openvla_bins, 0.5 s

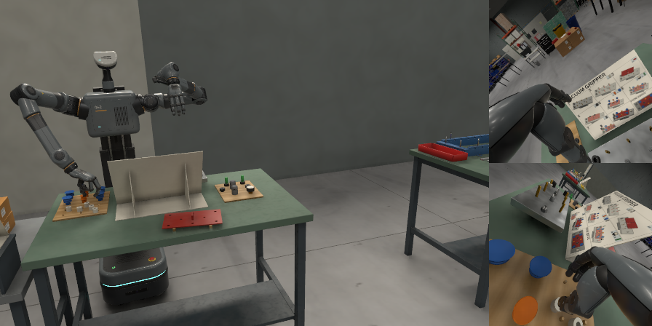R -746 148 1745, 4 96 28, 100 -4 -2, 38, tips 17 20 123, 26 74 124, 6 74 124, -13 41 66. L -353 -261 1820, 3 96 29, -34 -26 90, 96, tips 17 13 122, 29 -106 123, 6 -107 125, -18 -107 121. Base. Camera 692, -4 -96 -29

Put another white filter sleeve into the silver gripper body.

121 141 128 128 125 127 101 128 128 128 128 128 128 128 128 128 128 128 128 128 128 128 128 128 128 255 128 128 128 128 128 128 128 128 128 128 128 128 128 128 128
